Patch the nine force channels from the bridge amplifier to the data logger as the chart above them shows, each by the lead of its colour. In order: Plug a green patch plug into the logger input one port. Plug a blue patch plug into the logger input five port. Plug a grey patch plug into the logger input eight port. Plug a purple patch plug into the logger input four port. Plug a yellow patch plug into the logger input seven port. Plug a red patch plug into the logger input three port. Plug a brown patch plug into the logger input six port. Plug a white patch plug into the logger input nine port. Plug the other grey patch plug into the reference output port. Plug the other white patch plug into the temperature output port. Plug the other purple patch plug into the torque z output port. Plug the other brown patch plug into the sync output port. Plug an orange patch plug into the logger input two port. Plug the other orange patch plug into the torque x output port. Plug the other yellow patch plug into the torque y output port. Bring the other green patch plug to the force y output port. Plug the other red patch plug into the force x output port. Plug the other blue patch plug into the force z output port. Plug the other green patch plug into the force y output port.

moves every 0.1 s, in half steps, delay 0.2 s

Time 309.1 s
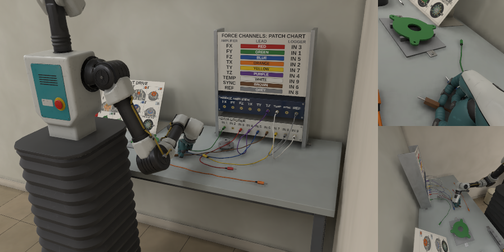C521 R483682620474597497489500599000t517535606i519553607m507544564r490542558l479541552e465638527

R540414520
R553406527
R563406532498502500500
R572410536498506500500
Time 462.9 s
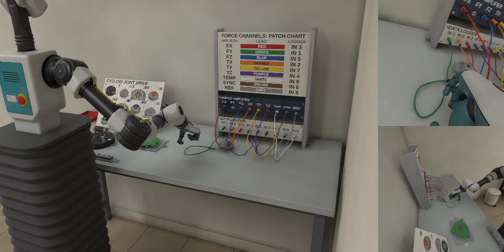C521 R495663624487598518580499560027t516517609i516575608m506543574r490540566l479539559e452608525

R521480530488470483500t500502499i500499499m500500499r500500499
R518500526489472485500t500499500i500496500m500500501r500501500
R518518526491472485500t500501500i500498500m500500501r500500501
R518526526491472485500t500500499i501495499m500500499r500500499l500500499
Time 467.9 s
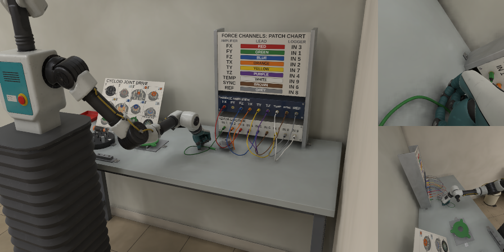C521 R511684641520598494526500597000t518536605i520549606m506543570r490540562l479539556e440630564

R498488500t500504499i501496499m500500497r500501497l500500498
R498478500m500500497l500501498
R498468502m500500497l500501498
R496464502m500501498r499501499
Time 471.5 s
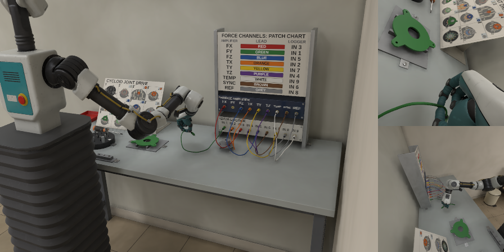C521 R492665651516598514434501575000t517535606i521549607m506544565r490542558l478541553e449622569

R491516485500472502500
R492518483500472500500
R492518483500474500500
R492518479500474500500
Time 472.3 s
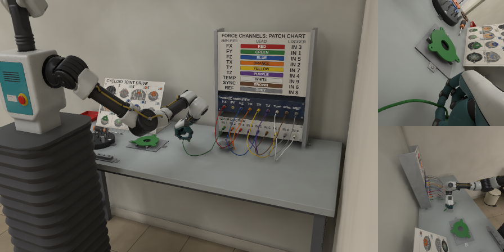C521 R489673645510598519411500545000t518535606i521549607m506544565r490542558l478541553e450620574

R496520460498472500500
R496520456500472500500
R499522446500472500500
R500524438500474500500
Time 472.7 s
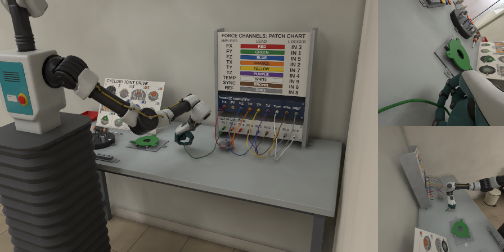C521 R489678638506598520404500528000t518535606i521549607m506544565r490542558l478541553e450619575

R500520438500478498500
R501516442498484500500
R500508456498488500500
R499502468500494500500
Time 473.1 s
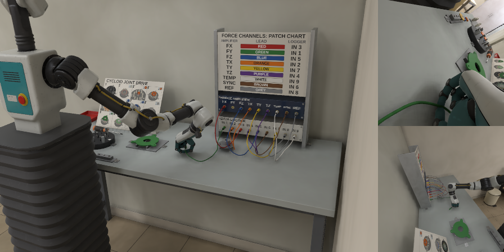C521 R489683627503598521401500512000t518535606i521549607m506544565r490542558l478541553e451620572

R499500484
R499498492
hold
hold
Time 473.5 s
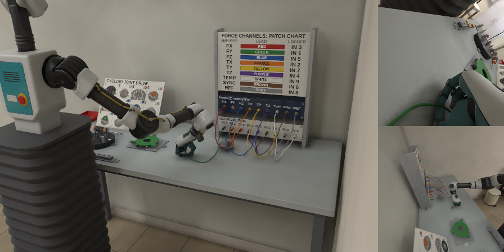C521 R490684621502598521400500508000t518535606i521549607m506544565r490542558l478541553e452620567

R498494500i499498498m500500501r500500501
R498492500t500500499i499504500m500499504r500499504l501498502
Rt500495501i498513500m500499507l500499503
R496494498t500494501i498514501m500500506l501499505
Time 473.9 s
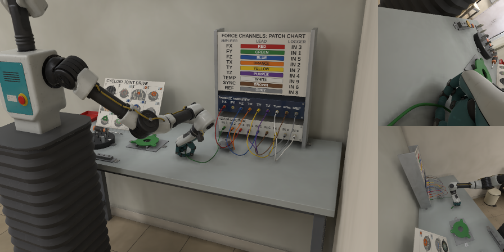C521 R490684621502598520400500508000t518536606i520549607m506544566r490542558l478541553e452620567

R496496498i498511501m500500505r500500502l501499504
Rr500500502
Rr500500502l500500502
R496490500r500500502l500500501
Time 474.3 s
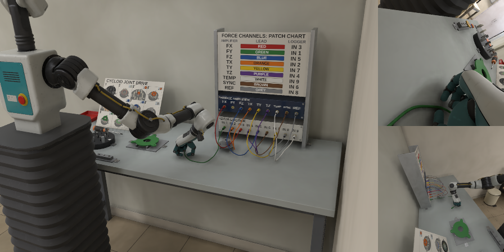C521 R490684621502598520400500508009t518530607i518564608m507543574r490541563l479539559e452619567

R496472500r500500502
R498456498
R498448498
R498456498
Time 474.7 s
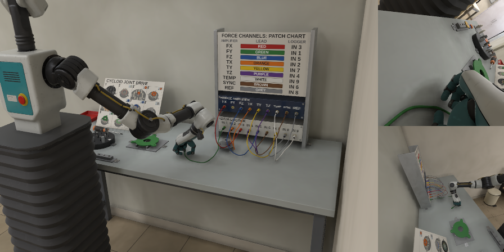C521 R490681621502598521400500508010t518530607i517565608m507543574r490541565l478539560e452619566

R496472500
hold
hold
R498498500500498500500
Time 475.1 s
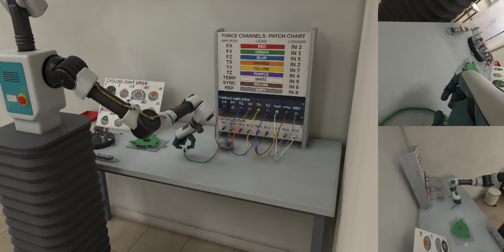C521 R490674621502598521400500508010t518530607i517565608m507543574r490541565l478539560e454617562

hold
hold
R496482500500504500500
R496468502500508502500
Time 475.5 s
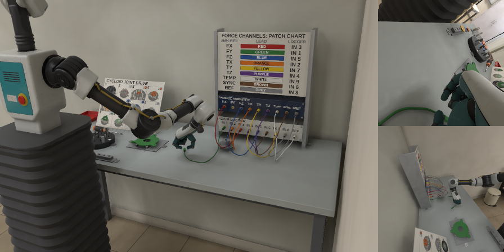C521 R490674621502598521400500507010t518530607i517565608m507543574r490541565l478539560e454617563

R498464502500516504500
R498474504501526506500
R499482506501534508500
R499484506501538510500
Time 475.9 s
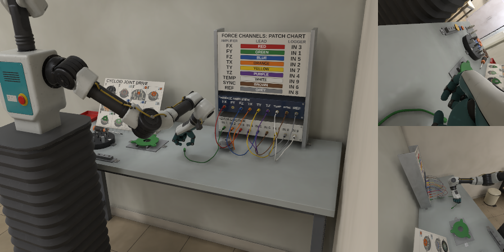C521 R490669622501598520402498517010t518530607i517565608m507543574r490541565l478539560e456615558

R499488506501538510500
R498488504501540510500
R496490504501540510500
R498492504499540510500
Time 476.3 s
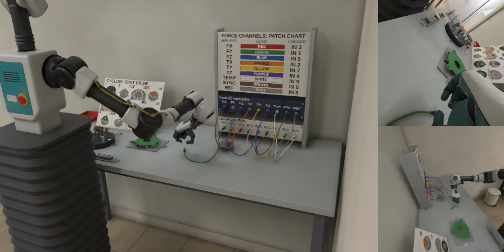C521 R490668623500598520408492539010t518530607i517565608m507543574r490541565l478539560e457613553

R499494506499540508500
R499494506501540508500
R499494506501540508500
R498494504501538510500
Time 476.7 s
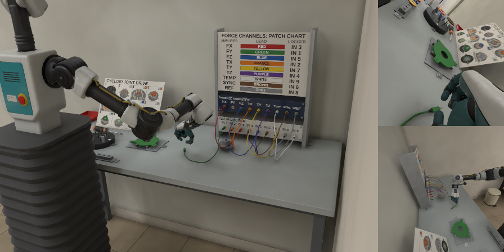C521 R490667624500598519423487562010t518530607i517565608m507543574r490541565l478539560e458610545

R498494504501538510500
R498496504501540510500
R499496506501540510500
R497496506501540508500
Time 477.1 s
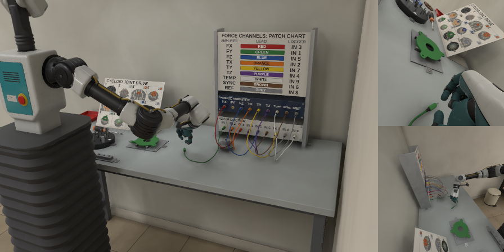C521 R490666625498598520446482582010t518530607i517565608m507543574r490541565l478539560e459605536

R499496506499540508500
R498498504499540508500
R498498504501540510500
R498498504501538508500
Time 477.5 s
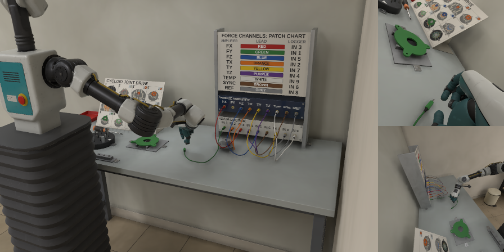C521 R490666626497598520468480593010t518530607i517565608m507543574r490541565l478539560e459601531

R498498504499538508500
R499498506499536508500
R499498506501534508500
R496500504501532508500
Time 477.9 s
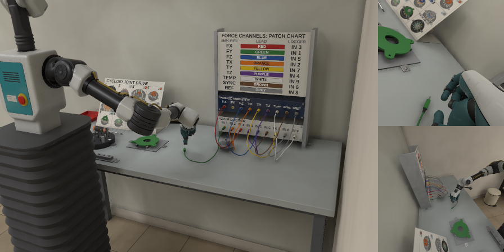C521 R490666627497598521494479598010t518530607i517565608m507543574r490541565l478539560e459598527

R496500504501530506500
R496498504499530506500
R496498504499532508500
R498500504501534508500
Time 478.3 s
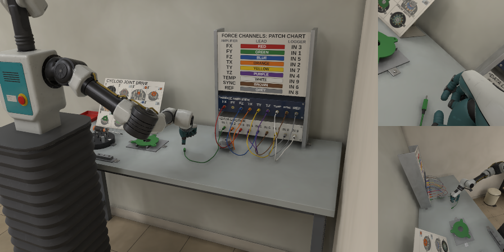C521 R490666627496598522516479596010t518530607i517565608m507543574r490541565l478539560e456601524

R498500504501536508500
R498500504501536508500
R499500506499538508500
R499500506499540508500
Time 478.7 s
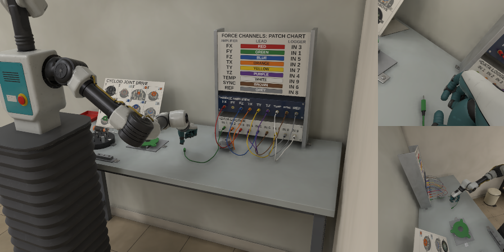C521 R490667628496597522539481590010t518530607i517565608m507543574r490541565l478539560e452607523

R497500506499540510500
R496502504501540510500
R498502504501540508500
R498504504499540508500
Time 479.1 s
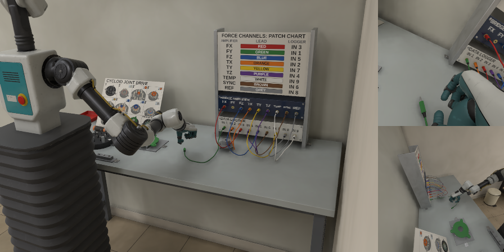C521 R490667629495597523562485577010t518530607i517565608m507543574r490541565l478539560e446615525

R499504506499540508500
R497504506499538510500
R497506506499538510500
R497506506499540508500
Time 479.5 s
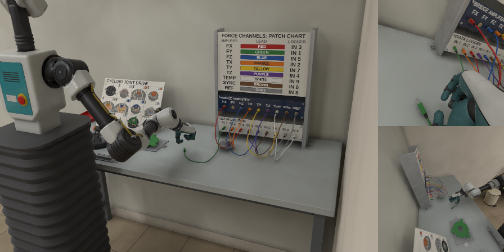C521 R490668629496597525582489557010t518530607i517565608m507543574r490541565l478539560e439624529

R497508506499540508500
R497510506499540508500
R499514506499536508500
R499518506499532508500
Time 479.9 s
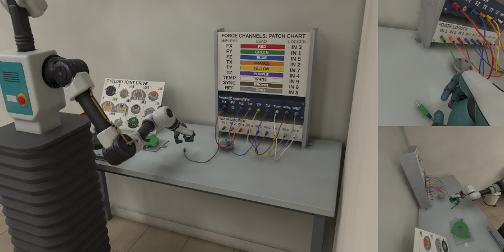C521 R490670630496597526594495533010t518530607i517565608m507543574r490541565l478539560e432632537

R498524504499522506500
R496528504500514502500
R498522502500506500500
hold
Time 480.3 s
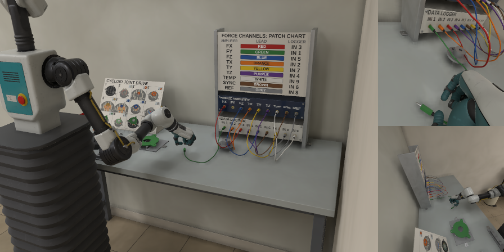C521 R490675631496597526599500514010t518530607i517565608m507543574r490541565l478539560e425638546

hold
hold
R496502500498506500500
R496510500498512500500
R494524503500514500500
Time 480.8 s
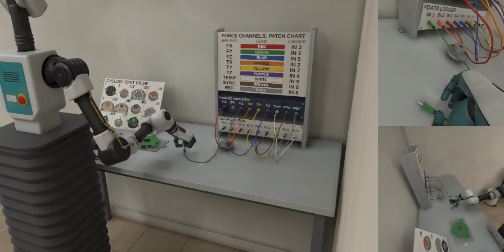C521 R490677632497596526599500513010t518530607i517565608m507543574r490541565l478539560e424638547

R496534500500512500500
R496532500500508500500
R498524500
hold
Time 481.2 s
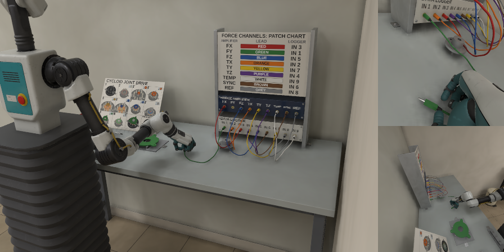C521 R489683632499597526600501504010t518530607i517565608m507543574r490541565l478539560e420640550

R498502500
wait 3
Rt500499500
R500500500
hold
Rt499499500
Rt499500500
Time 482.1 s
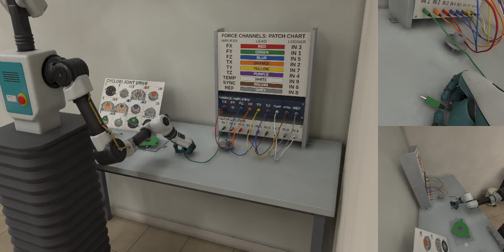C521 R489685632499597526600500503010t518529606i518564608m507543574r490541565l478539560e420641551

hold
hold
Rt500505500i501495500
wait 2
Ri500495500
Ri500495500
Rt500502500
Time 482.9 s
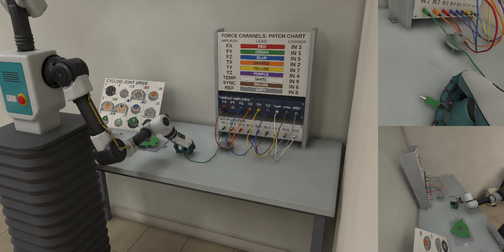C521 R489685631499597526600500503003t518533606i518560608m507543574r490541565l478539560e420641551

Rt500503500i501495500
Rt500503500
Rt500499500i500500499
Rt500502498i500498498m500500499l500500499
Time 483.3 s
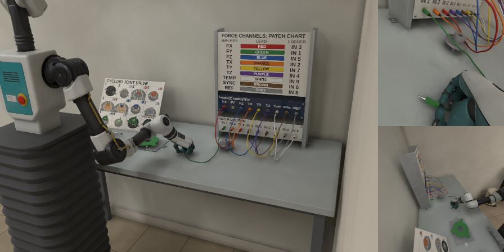C521 R489685631499597526600500503000t518535606i519554608m507543574r490541565l478539560e420641551

R498500502t501505497i501495497m500500497r500500497l501500497
Rt500507497i501494497
Rm500500497r500500497l501501497
Rt500507497i501494497m500500497r500500497l501501497
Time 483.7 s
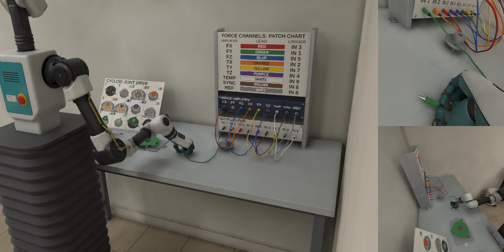C521 R489685631499597526600500503000t518536605i519554607m507543573r490541565l478539558e420641551

Rm500500497
Rt500505498i501496498m500500497r500500497l500500498
Ri501495498m500500497r500501497l500500498
R498496502t501507497i501494497m500500497l500500498
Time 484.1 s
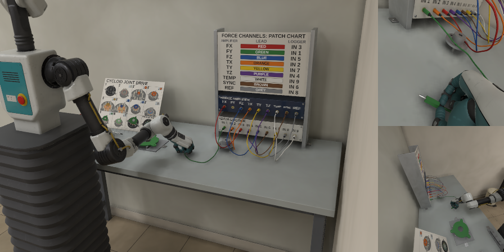C521 R489685632499597526600500503000t518536606i519553607m507543569r490540560l479540554e419641551

R498478502i501493497m500500497r500501498l500501498
R500456502t501505498i501495498m500500497r500501498
R506428501t500503499i500497499m500501498l500501499
R510410503500502500500m500501500
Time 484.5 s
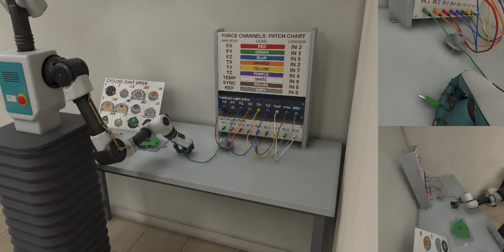C521 R489684632499597526600501503000t518537606i519553607m507544565r490541558l479540552e420641551

R519394506500504498500t500504498r500501500l500500501
R529388509502506500500r500500501
R545392512502512500500m500500501
R560400515504516500500i501496498
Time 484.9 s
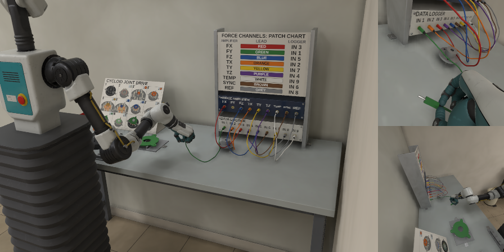C521 R492668632500597526600500502000t517536606i519553608m507544564r490542557l478541551e426638550

R572410518506520497500
R582418519508524497500
R590434522508528497500
R597448525510530497500
